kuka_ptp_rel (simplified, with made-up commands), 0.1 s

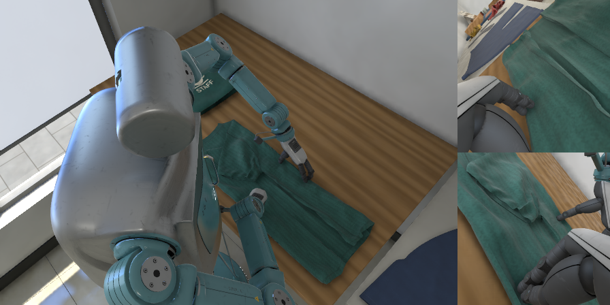R joints 51 6 -106 99 17 -53 49, 250 125 819, 0 0 -100, 42 91 0, 0, tips 12 42 124, 21 46 124, 3 48 126. L joints 34 65 -71 100 64 -22 -9, 389 285 816, 1 -1 -100, -72 69 -2, 96, tips 15 11 123, 21 -104 125, 5 -104 125. Torso joints 392. Base. Camera 224 -422 1888, -5 59 -80, 100 1 -6

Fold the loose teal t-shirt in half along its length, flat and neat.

R: PTP_REL {A1 0.08, A2 0.30, A3 0.02, A4 0.44, A5 -0.01, A6 -0.13, A7 0.02}
L: PTP_REL {A1 0.45, A2 -0.14, A3 -0.23, A4 -0.56, A5 1.13, A6 0.00, A7 -1.05}
